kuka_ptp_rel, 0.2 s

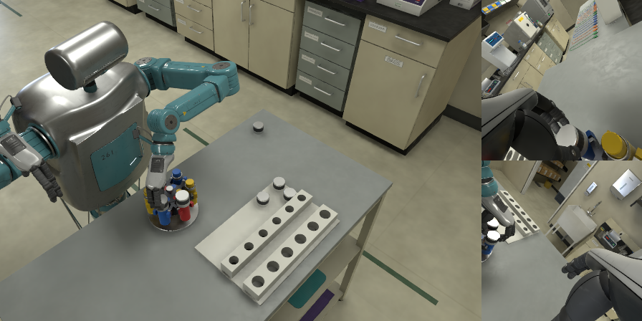R joints 144 77 -58 131 115 -115 61, 299 -314 322, 0 0 -100, 100 -1 0, 96, tips 15 -12 123, 21 106 124, 4 106 125. L joints 115 14 -87 108 80 -62 40, 436 -93 143, 1 0 -100, -49 87 -1, 32, tips 16 -23 124, 22 -70 126, 3 -70 125. Torso joints 208. Base. Camera 1035 -568 1016, -40 59 -70, 83 56 1

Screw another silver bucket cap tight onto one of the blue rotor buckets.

R: PTP_REL {A1 -0.03, A2 0.04, A3 -0.01, A4 -0.01, A5 -0.03, A6 0.02, A7 -0.06}
L: PTP_REL {A1 -4.49, A2 -0.11, A3 3.76, A4 -7.62, A5 14.60, A6 0.55, A7 -32.21}
L: GRIP(16.9)
L: SET_thumb({thumb_x -0.5, thumb_y 2.0, thumb_z 0.5})
L: SET_index({index_x 0.1, index_y -1.0, index_z 0.0})
